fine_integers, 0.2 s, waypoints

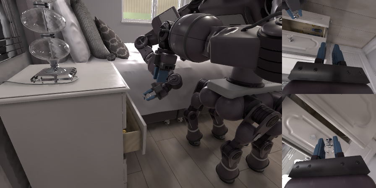R 619 -92 238, 82 -22 -52, -25 68 -69, 25. L 637 75 403, 15 -4 -99, 0 100 -4, 23. Camera 895 590 590, -30 -86 -42, -95 31 3
61856,-9211,23792,-7238,20784,-6956,2497,63718,7535,40260,-34,29931,-603,2253

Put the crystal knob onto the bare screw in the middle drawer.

60304,-10524,19041,-7621,19069,-7350,0,65518,5865,35249,-30,29447,-764,2253
